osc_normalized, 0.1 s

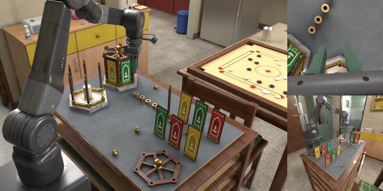R 609 147 225, 0 0 -100, -77 -64 0, 31. Base. Camera -136 -717 830, 57 61 -55, 74 -68 0

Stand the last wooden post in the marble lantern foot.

[0.050, -0.141, -0.002, 0.000, 0.000, 0.000, 0.44, 0.000, 0.000, 0.000]
